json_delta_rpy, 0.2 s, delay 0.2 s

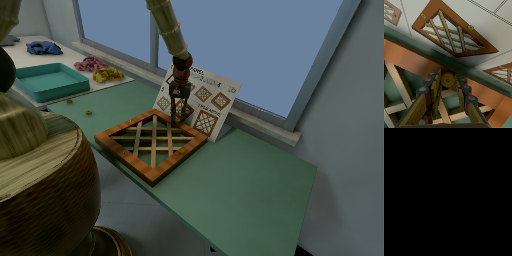R 606 -126 64, 0 -1 -100, 39 -92 1, 26. Base. Camera -67 -546 567, 73 37 -57, 52 -85 12

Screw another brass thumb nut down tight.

{"arm": {"position": {"x": -0.2, "y": -0.4, "z": -0.2}, "rotation": {"roll": -0.2, "pitch": -0.4, "yaw": -25.3}, "grip": 0.12}}
